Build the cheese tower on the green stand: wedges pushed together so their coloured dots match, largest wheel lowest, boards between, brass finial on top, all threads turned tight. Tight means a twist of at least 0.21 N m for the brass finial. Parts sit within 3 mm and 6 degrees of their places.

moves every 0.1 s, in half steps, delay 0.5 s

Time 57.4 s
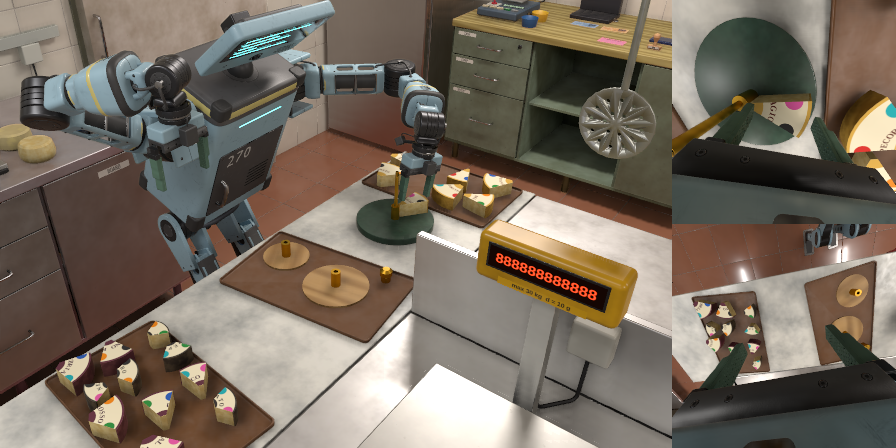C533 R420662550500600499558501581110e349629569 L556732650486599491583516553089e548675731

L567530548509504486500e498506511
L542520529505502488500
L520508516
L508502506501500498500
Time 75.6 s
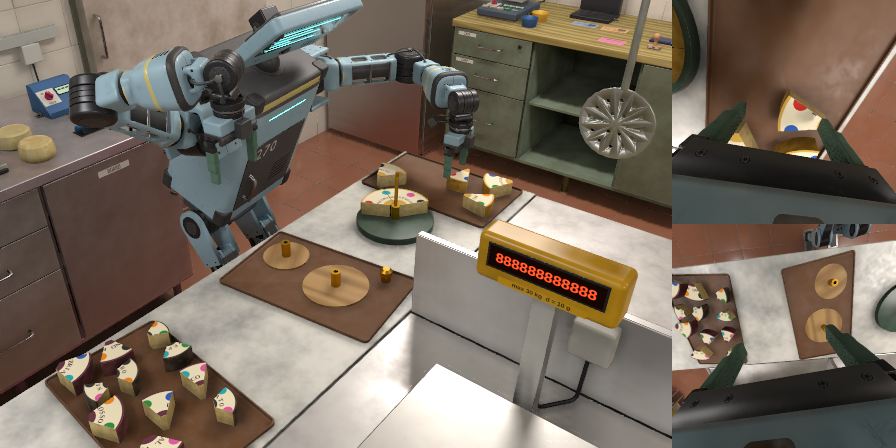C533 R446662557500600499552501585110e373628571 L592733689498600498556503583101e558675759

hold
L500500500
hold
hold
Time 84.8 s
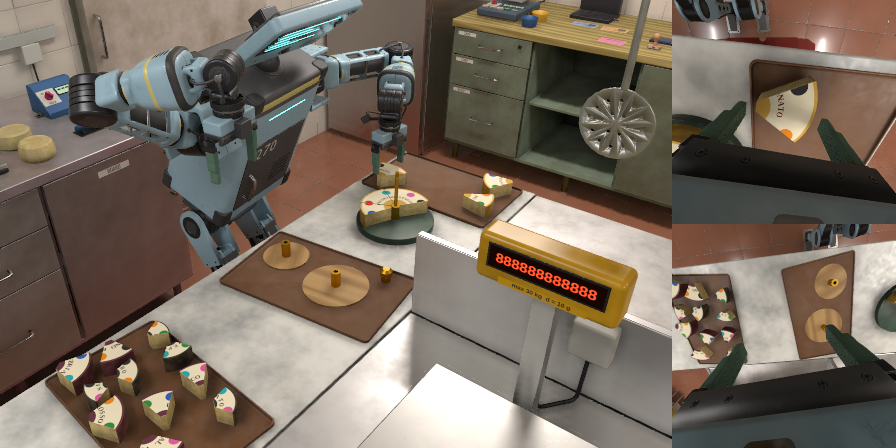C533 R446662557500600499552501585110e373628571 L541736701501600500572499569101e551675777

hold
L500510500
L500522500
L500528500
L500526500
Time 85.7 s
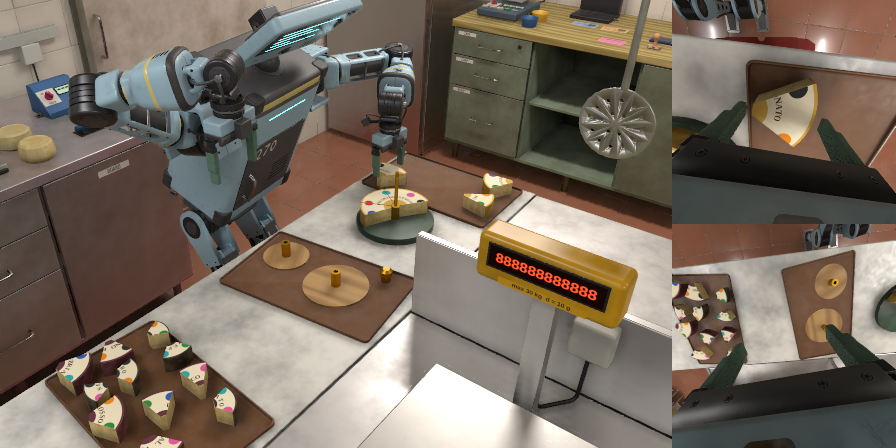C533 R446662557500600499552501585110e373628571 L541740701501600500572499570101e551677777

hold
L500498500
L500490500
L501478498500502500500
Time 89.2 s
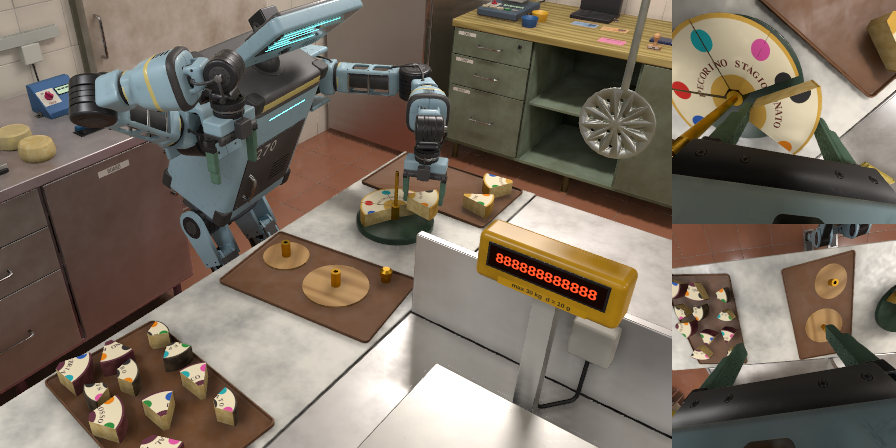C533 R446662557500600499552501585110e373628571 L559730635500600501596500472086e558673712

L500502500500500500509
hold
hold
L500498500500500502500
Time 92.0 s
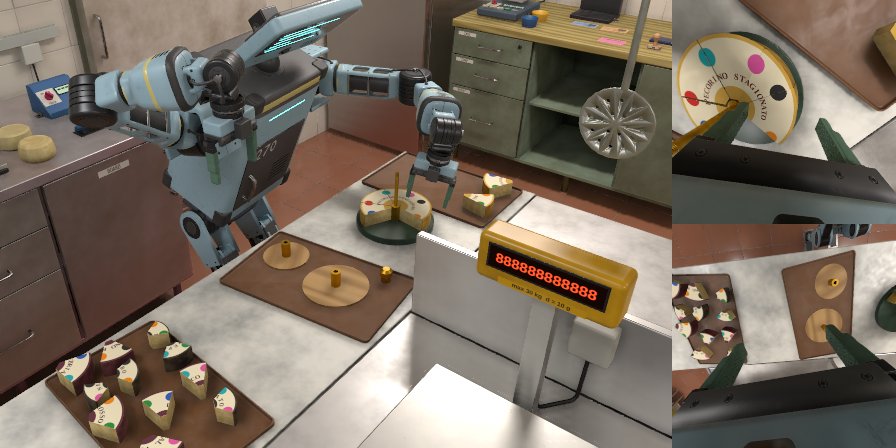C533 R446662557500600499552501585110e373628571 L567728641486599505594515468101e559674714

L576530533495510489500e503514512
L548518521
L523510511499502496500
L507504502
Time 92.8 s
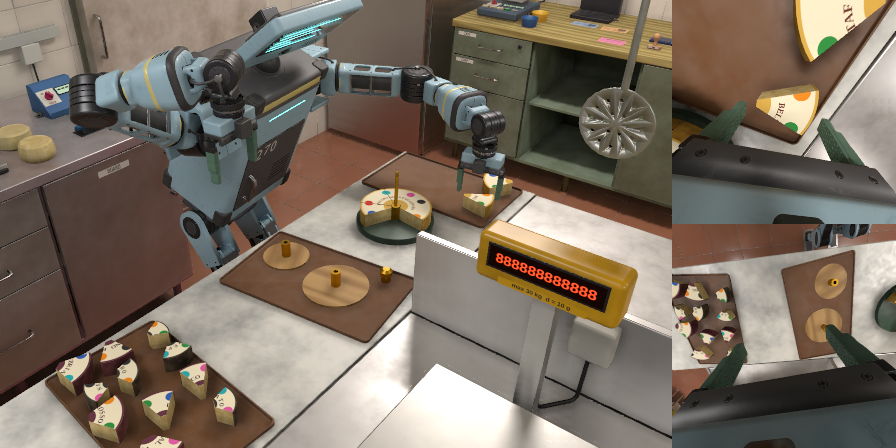C533 R446662557500600499552501585110e373628571 L603735657500600501589501454101e560677721

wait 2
L500512500
L500522500
L500528500500502500500
L500526500
L500520502
L500508500500500500481
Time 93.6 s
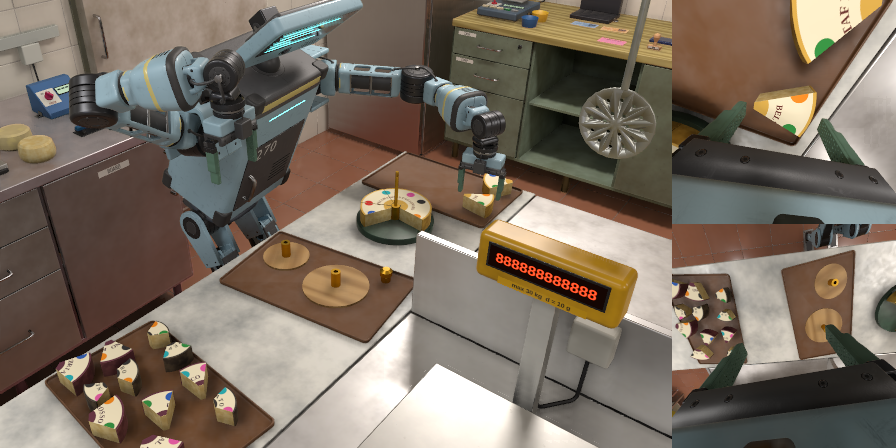C533 R446662557500600499552501585110e373628571 L603736657500600501589500454101e560677722

hold
L500500500
hold
hold
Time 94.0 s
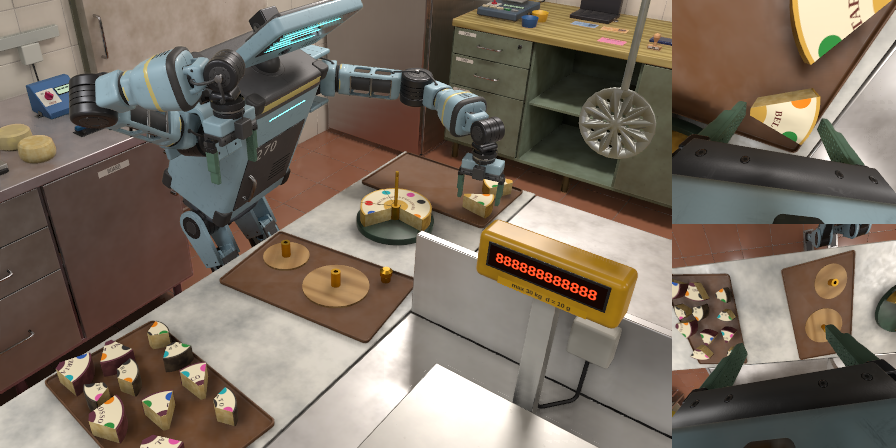C533 R446662557500600499552501585110e373628571 L603742657500600501588500453101e560680721

L500492500
L498478499
L487450489500506498500
L468430479500514500500
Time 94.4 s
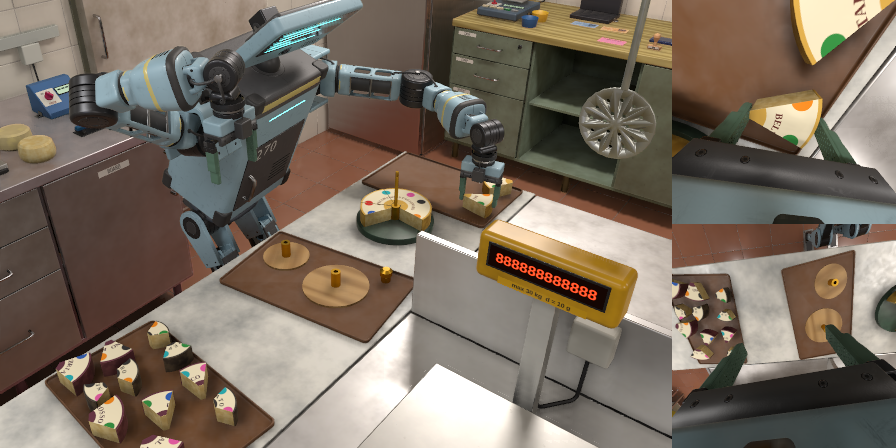C533 R446662557500600499552501585110e373628571 L603742657500600501588500453086e560680721

L441428461500524500500e499460494
L417438446500532500500e496462484
L405462438500536500500e495476472
L402482435500538500500e492490467
L402496435500538502500e490498459
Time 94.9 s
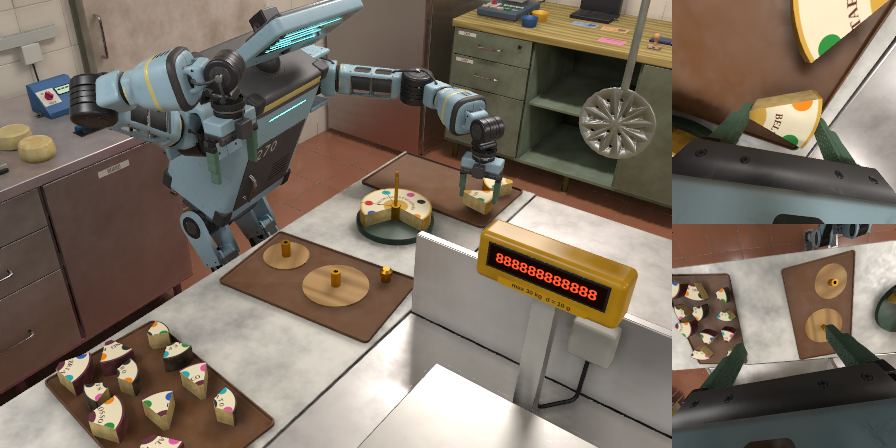C533 R446662557500600499552501585110e373628571 L601735656501600501587500451086e561676722

L404496434500538502500e487498454
L403500437500538500500e485500446
L405498436498538500500e481498447
L415500444498534500500e480500451
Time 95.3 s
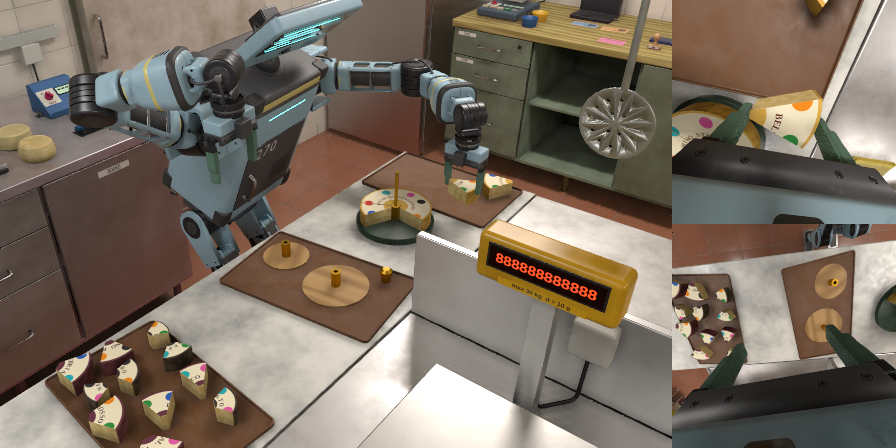C533 R446662557500600499552501585110e373628571 L583724644501600501573500431086e559670717

L427504454500528500500e481502453
L451510468500520500500e486504466
L473512482500512502500
L490506492
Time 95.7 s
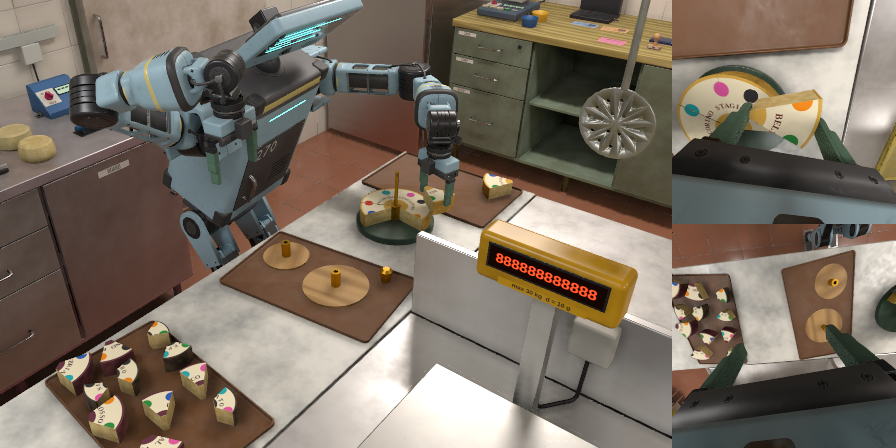C533 R446662557500600499552501585110e373628571 L562724630501600501550500413086e556670706

L498506499
hold
hold
hold
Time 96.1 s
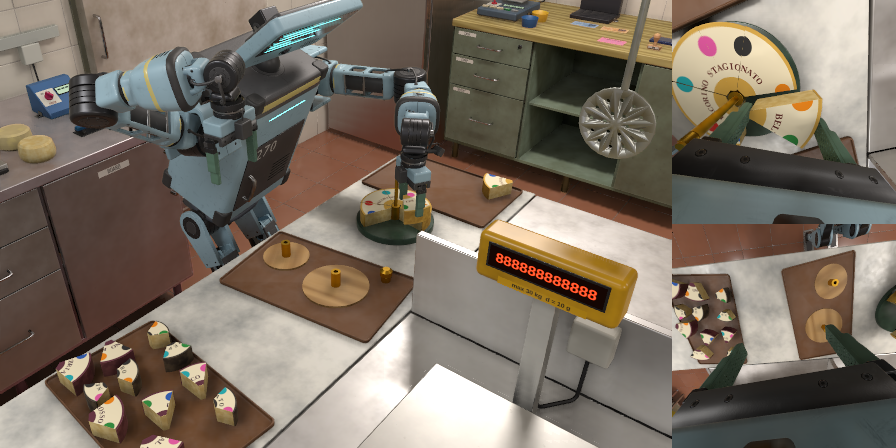C533 R446662557500600499552501585110e373628571 L548725621501600500533500406086e553671698

hold
hold
hold
hold
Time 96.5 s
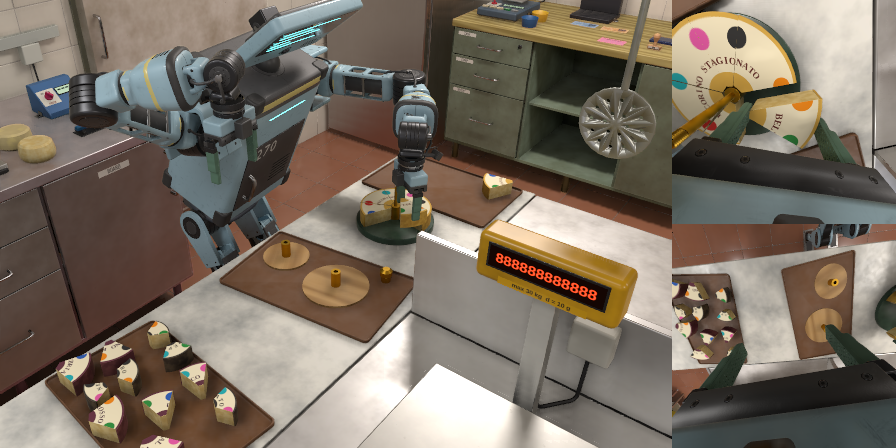C533 R446662557500600499552501585110e373628571 L548726621500600501532500405086e553671698

L500510500
L498524500
L498538500
L500542500
L500538500
L500530500
L500518500
L500508500500500498510
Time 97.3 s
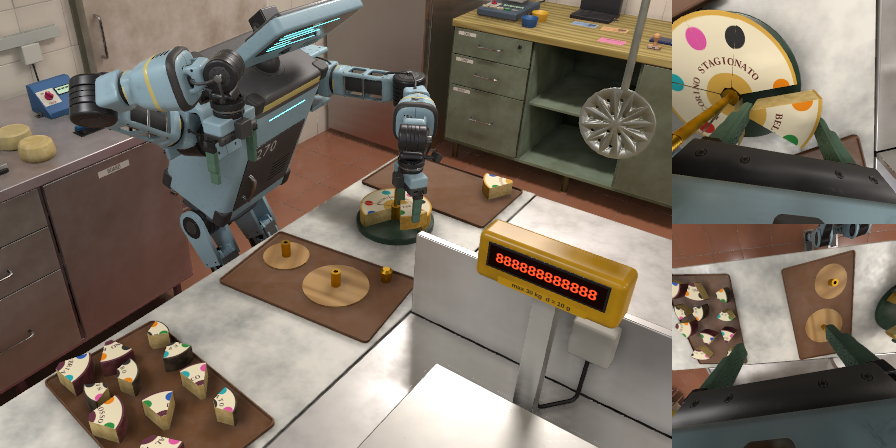C533 R446662557500600499552501585110e373628571 L547730621500600501532501405086e553674698

L500502500500500498509
hold
hold
L500498500500500502500
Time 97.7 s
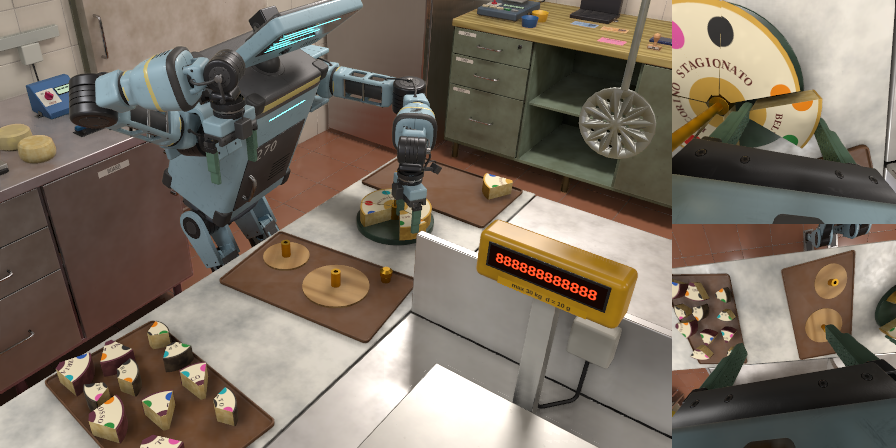C533 R446662557500600499552501585110e373628571 L547738621500600501532501405086e553678698

L500490500507500504500
L500482500516500506500
L498480500520498507500
L497484503520498506500
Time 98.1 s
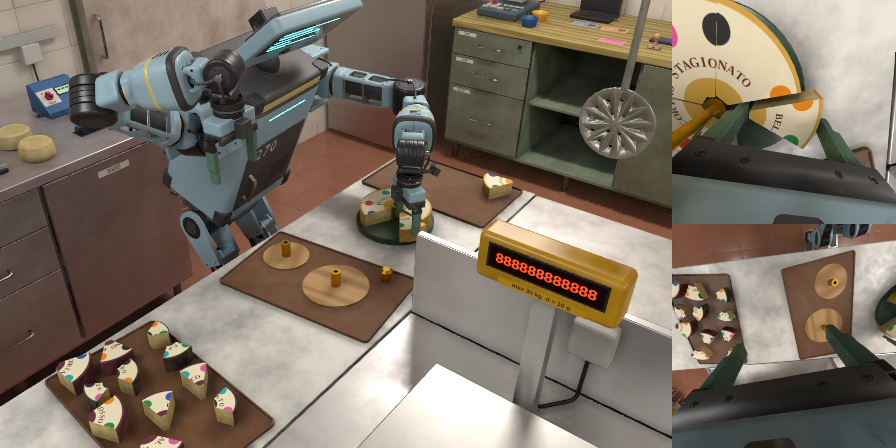C533 R446662557500600499552501585110e373628571 L547738621501600500532500405095e553678698

L496492511513500503500
L494498520504500501486
L495502522e513494520
L494504518e510494516
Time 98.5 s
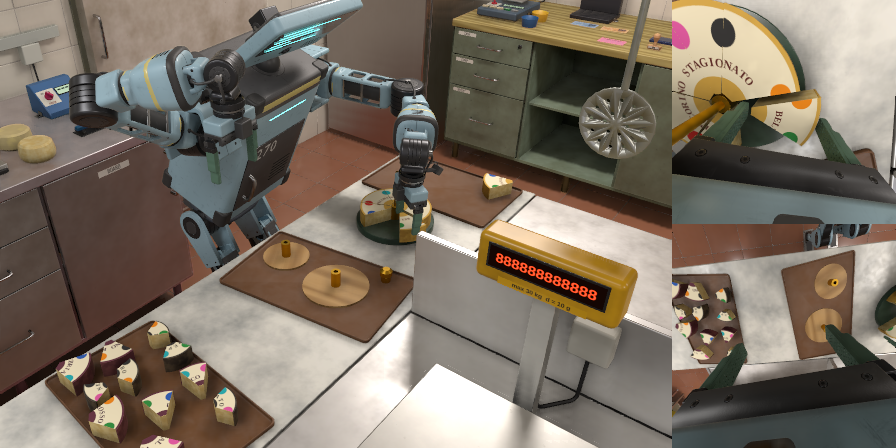C533 R446662557500600499552501585110e373628571 L547735621497599510532511406095e550677693

L495502514
L496500509
L499500502
L501498496
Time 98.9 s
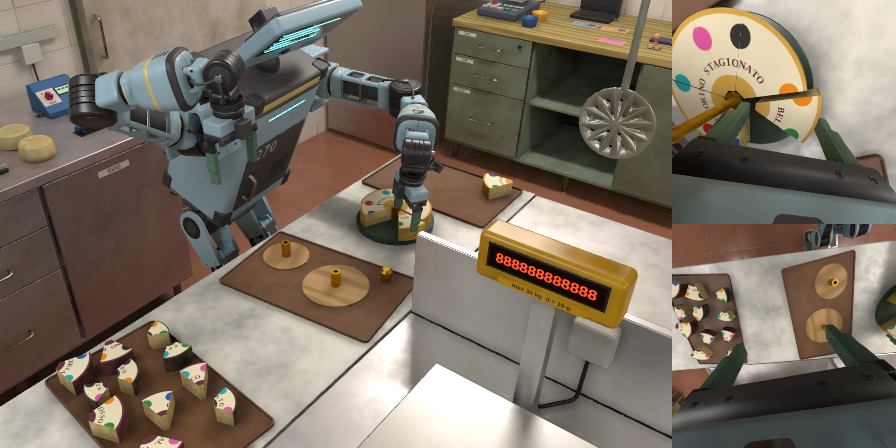C533 R446662557500600499552501585110e373628571 L546734624496599515533516407081e550676693

L502498493
hold
hold
hold
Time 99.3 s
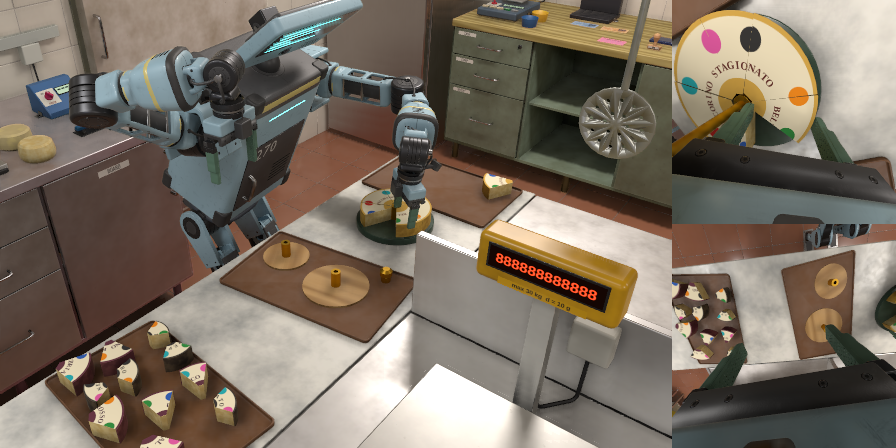C533 R446662557500600499552501585110e373628571 L546735626496599516533516407081e551675695

L507488504500498500500
L521476509500492500520
L548464521500482500500
L574460536498470499500
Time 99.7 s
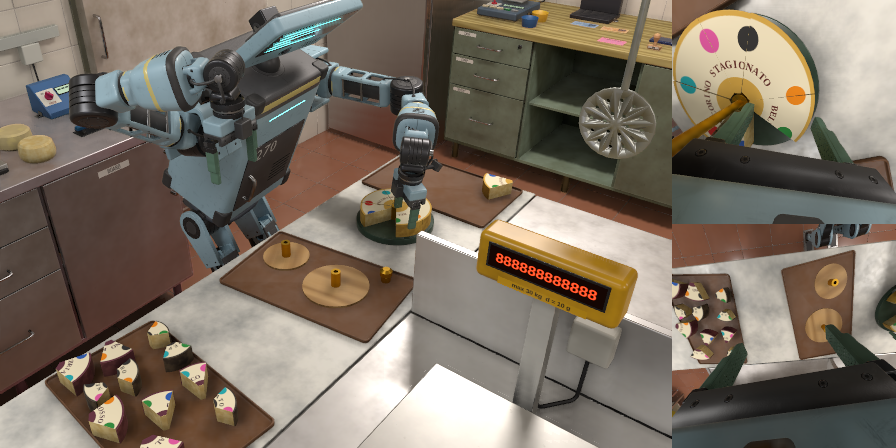C533 R446662557500600499552501585110e373628571 L546734625495599516533516407081e551675694

L591472546495462497500
L597488553493460496500e525490560
L600498556492458494500e523492562
L598498559492458492500e521496561
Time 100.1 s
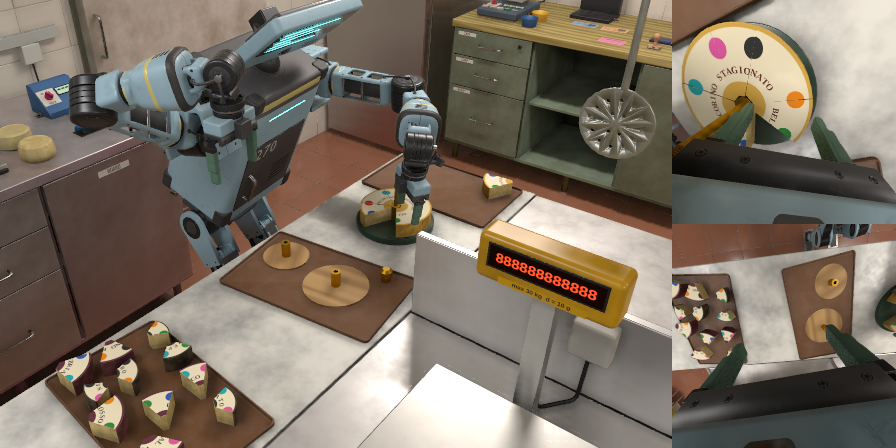C533 R446662557500600499552501585110e373628571 L551730627494599515539516409094e552673697

L595502562492458492500e517502562
L594500566492458492500e514500560
L590502569494460491500
L589502573496460493500
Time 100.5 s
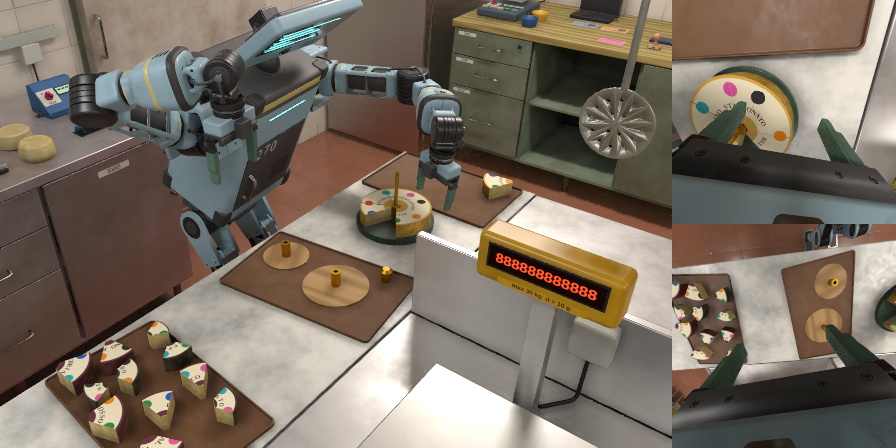C533 R446662557500600499552501585110e373628571 L572726638494599508564510424101e557671709

L586506576499458494500
L580516578500458498500
L579526580500462500500e502510524
L575534581500466500500e501510520
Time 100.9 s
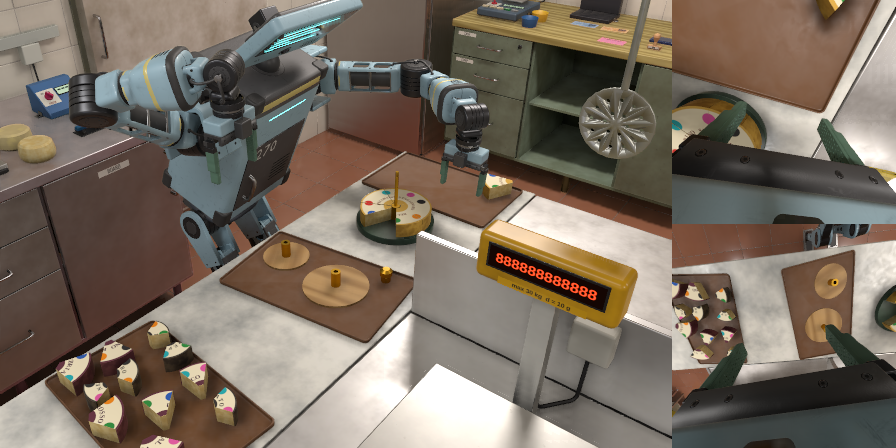C533 R446662557500600499552501585110e373628571 L592726652498600501585502447101e560671722

L563534573500476498500
L547530559500486498500
L529516536502492500500
L514508515
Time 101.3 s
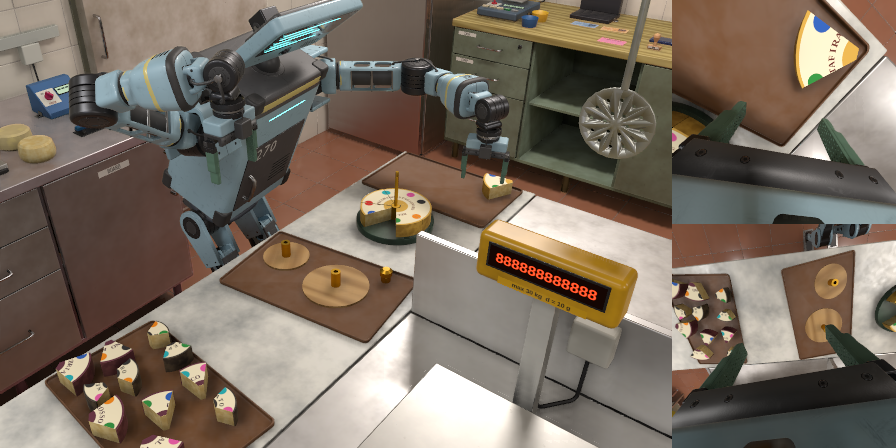C533 R446662557500600499552501585110e373628571 L610729669500600500597500476101e561674729

L505504505
hold
hold
hold
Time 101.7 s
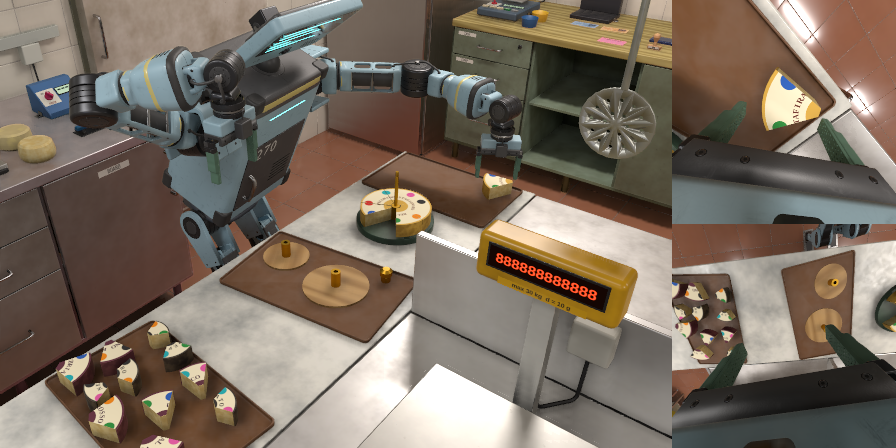C533 R446662558500600499552501585110e373628571 L621735682500600500599500489101e562677732

hold
hold
hold
L501510498500498500500
L503522497498496500500
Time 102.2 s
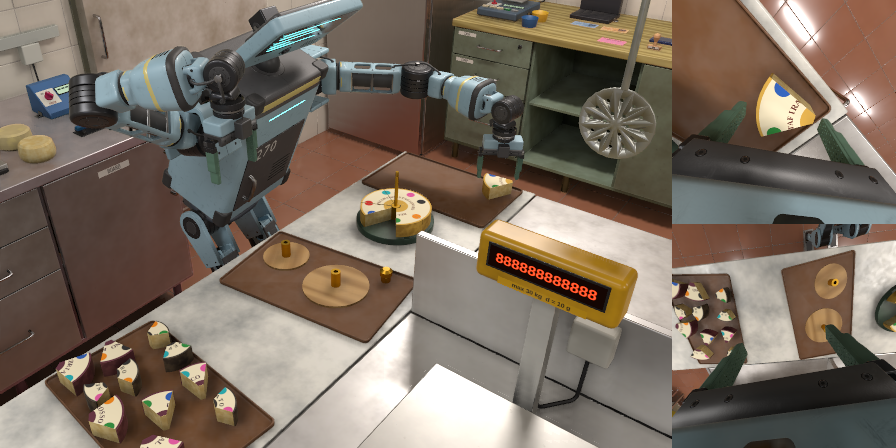C533 R446662557500600499552501585110e373628571 L622736683500600501599500489101e562677731

L503528497500496500500
L504526499
L502520500
L500510498498500500481
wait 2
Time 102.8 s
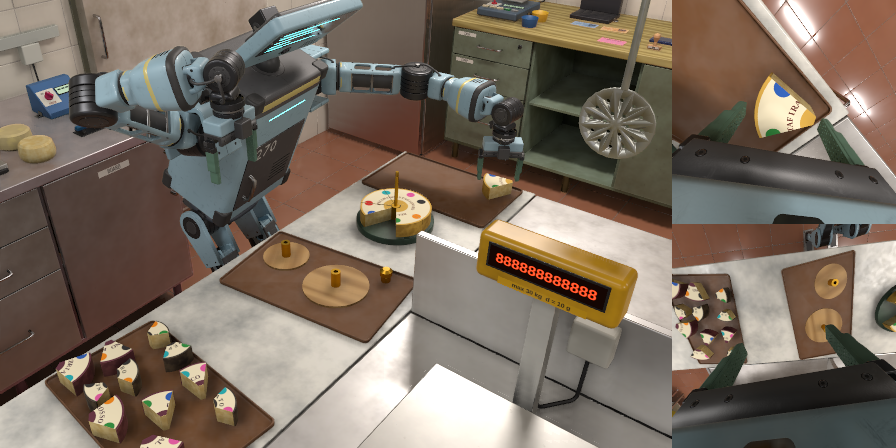C533 R446662557500600499552501585110e373628571 L622739682500600500600500491101e561679730

hold
L500498500
L500490500
L500478500
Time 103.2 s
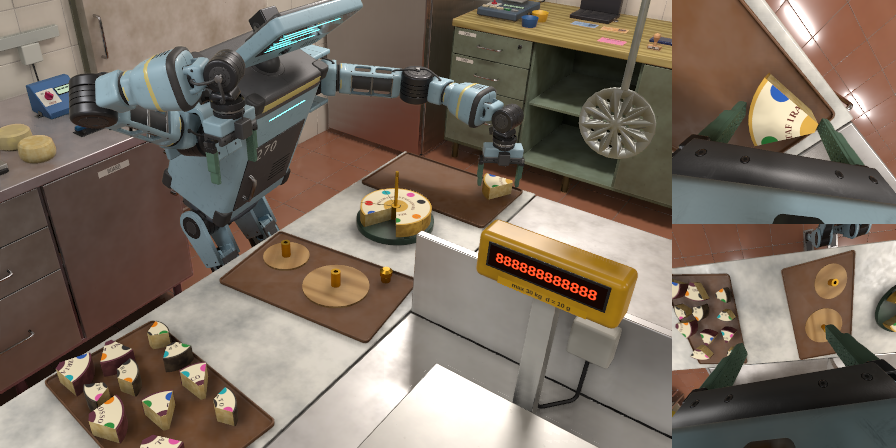C533 R446662557500600499552501585110e373628571 L622742682500600500600500491094e561680729

L500452498
L496428491500498500500
L484424467500490500500
L471438437500484500500e496464468
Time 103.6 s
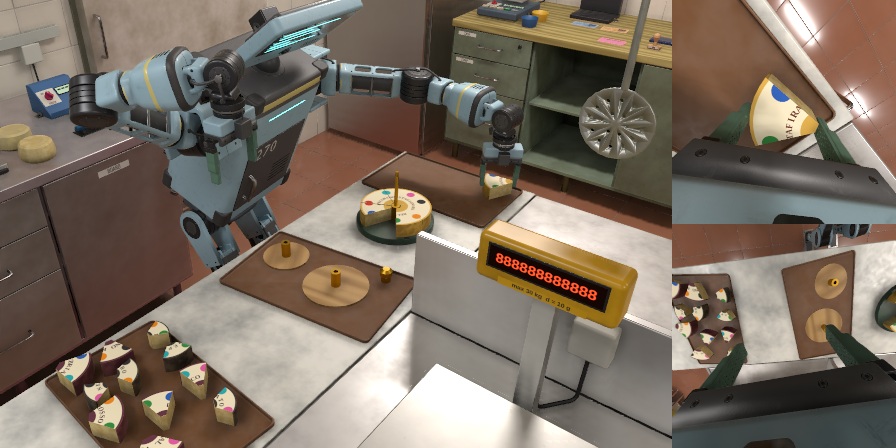C533 R446662557500600499552501585110e373628571 L622742682500600500600500491086e561680729

L456464410502476500500e493474452
L446482396502470500500e490488441
L436496394500468500500e489498445
L429496400498468500500e489496453
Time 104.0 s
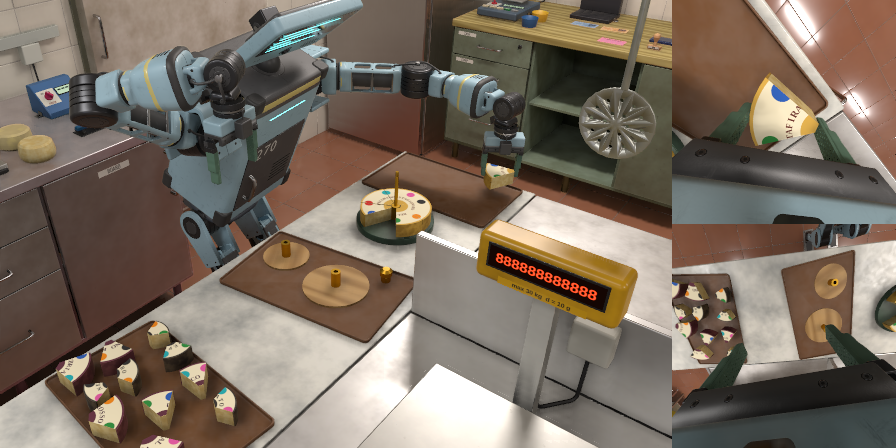C533 R446662558500600499552501585110e373628571 L621729679500600500600500494086e561674729

L423500409500468500500e490498457
L418498417500468500500e489498462
L414498424500468500500e489496470
L408498432498468500500e492494473
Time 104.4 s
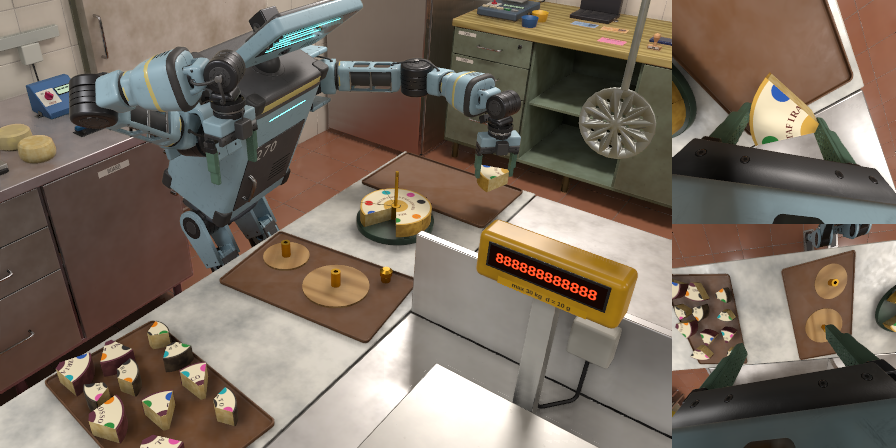C533 R446662557500600499552501585110e373628571 L610724658501600501599499515086e560671717

L404502443500468502500e491498480
L399494448498466500500e493496479
L393498458500466500500e493494479
L389500465500468502500e491492481
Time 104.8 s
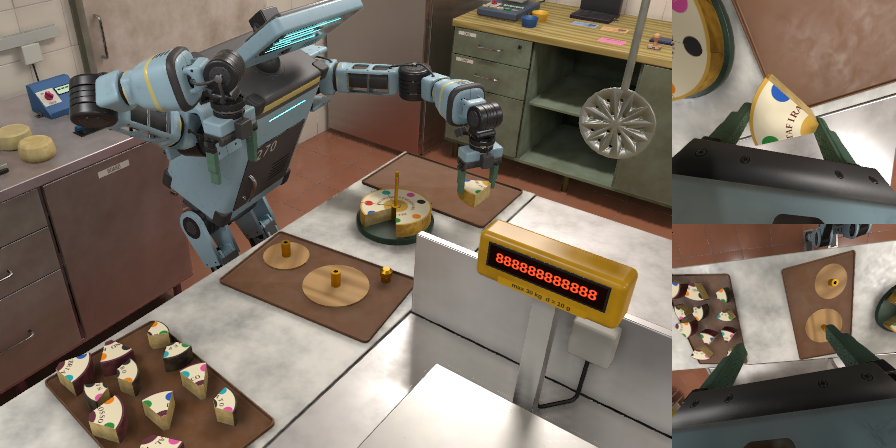C533 R446661557500600499552501585110e373628572 L592723640501600500592499538086e557670709

L385500474500468502500e492492483
L378498480499468502500e492490485
L380500489500468500500
L390498495500472500500
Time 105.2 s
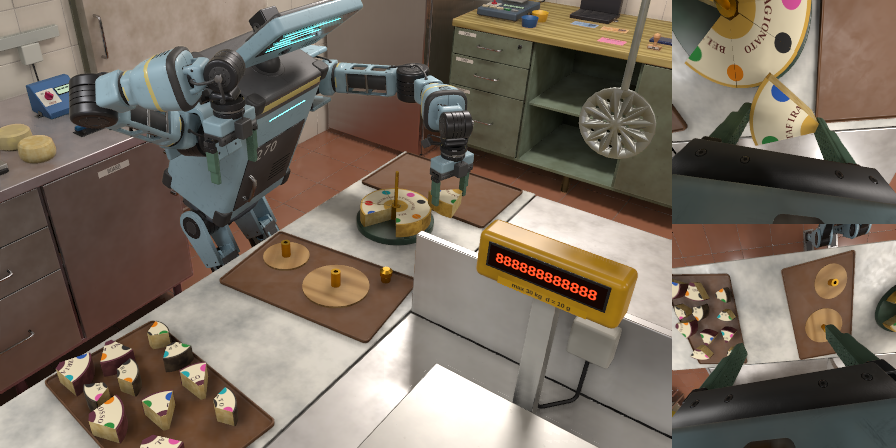C533 R446662557500600499552501585110e373628571 L570724628502600500580499560086e555669705

L416498500500478502500
L445498501500486502500
L473500500
L492504500500498500500
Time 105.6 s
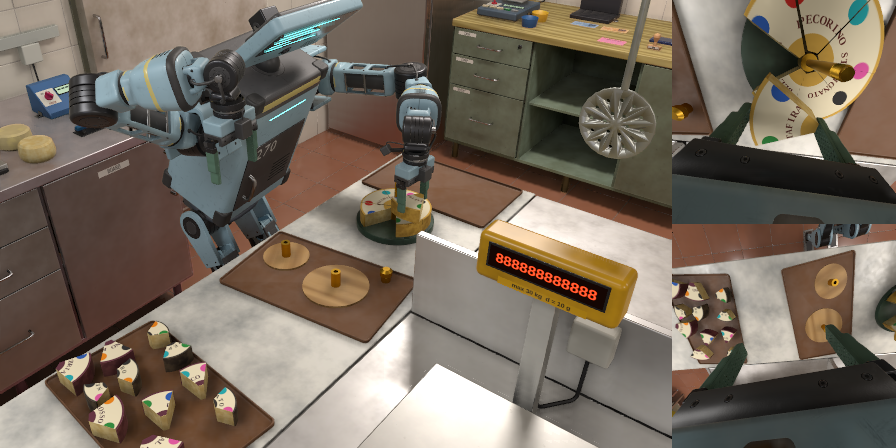C533 R446662557500600499552501585110e373628571 L544724624501600500564499577086e554667701

L498508500
L500510500
L500508500
hold
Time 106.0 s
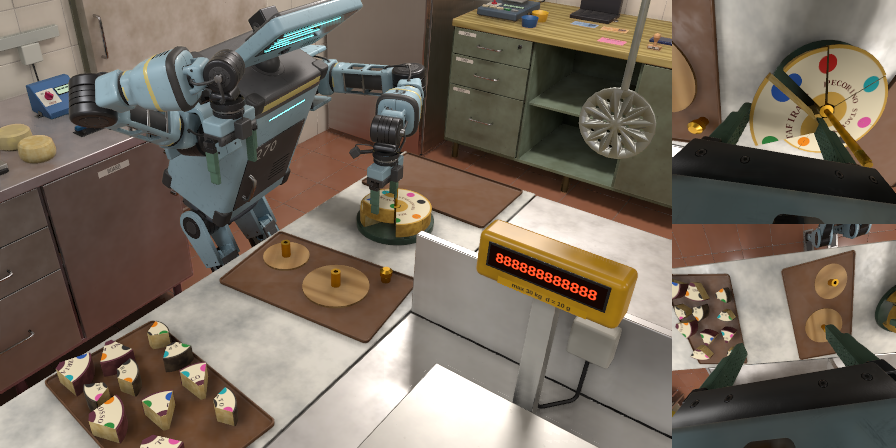C533 R446662557500600499552501585110e373628571 L531724624501600500555499583086e552667698

L500502500
hold
hold
hold
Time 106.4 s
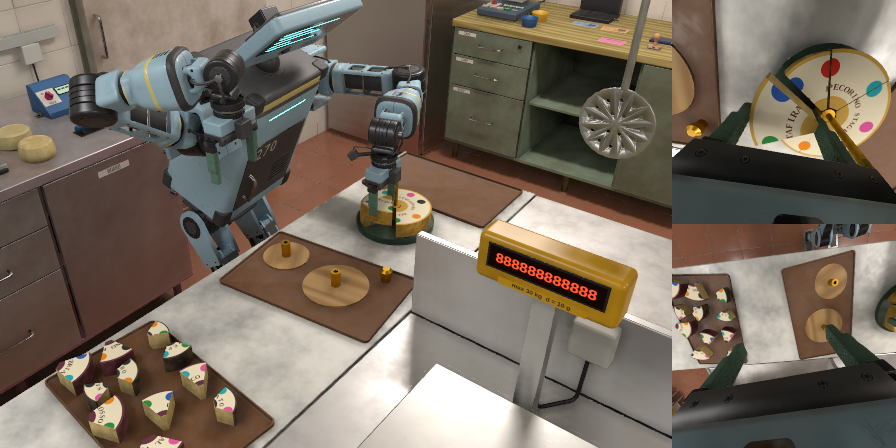C533 R446662557500600499552501585110e373628571 L531726624501600500555499584086e552668698

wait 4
R498502499
R495504495501502498500
R490506492503506497500
R485508489503508497500 L500498500
R483512488503508495500e481522498
R482518486505510495500e479528497
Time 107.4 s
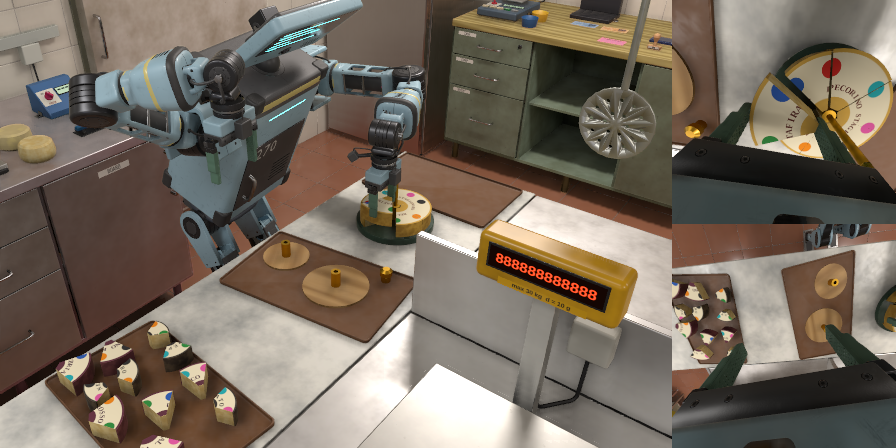C533 R446662557500600499552501585110e373628571 L531727624501600500555499584086e552668698

R482520484507510494500e478534493
R479524482507512494500e477538491
R482530484509512494500
R486534485511510493500
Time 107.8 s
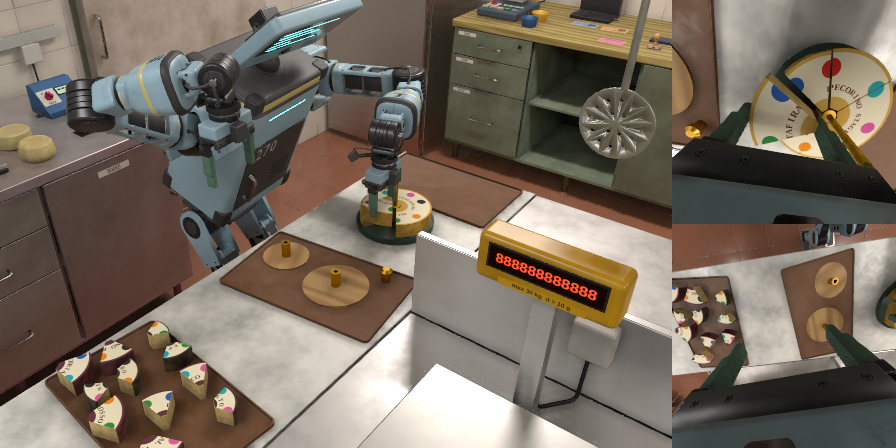C533 R443663555502600501556498583110e370632570 L531727624501600500555499584086e552668698

R490538486511510493500
R495542489511510493500e488560482
R502544493511508493500e496566476
R509544496511504493500e503562477
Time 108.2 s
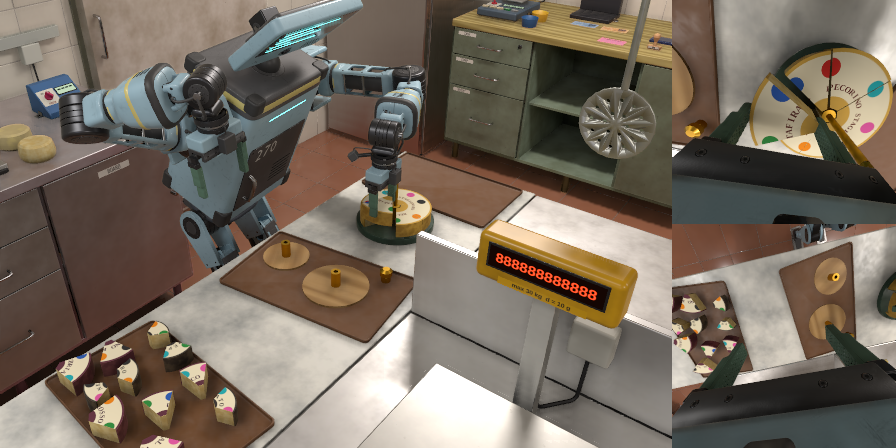C533 R439668552507600506563491578110e365641568 L531726624501600500555499584086e552668698

R516544498511502495500e512560474
R525546502512502497500e520558473
R534542506510500498500e526550473
R542538511506496499500e538548468
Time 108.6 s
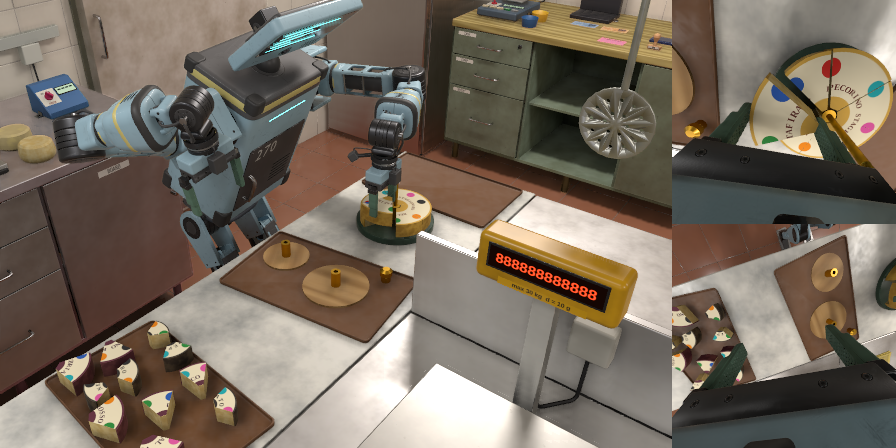C533 R437677549514598514567481571110e363653565 L531727624501600500555499584086e552669698

R544534514504494501500e542544469
R549528517502492501500e549534472
R552524520500492502500e553528471
R555516524499490502500e557520472
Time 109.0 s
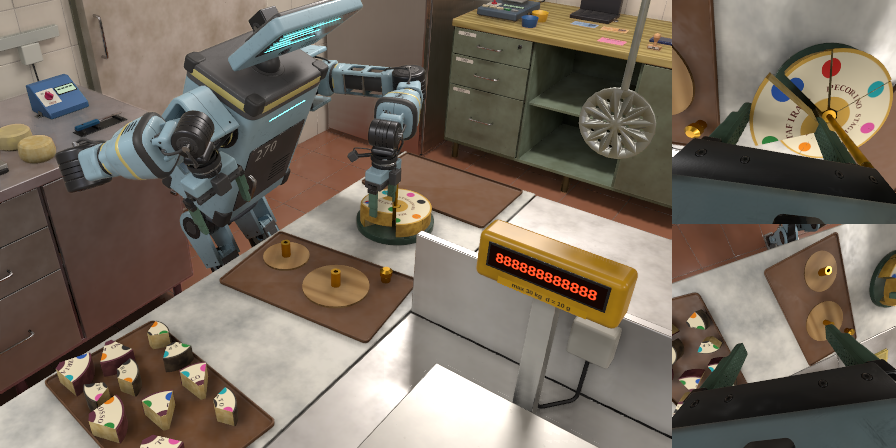C533 R442686549517596522568472568110e366666559 L531726624501600500555499584086e552668698

R553514524497490505500e554508475
R551508523493490506500e555500479
R549502523491490504500e557494482
R547498524489490505500e554488485
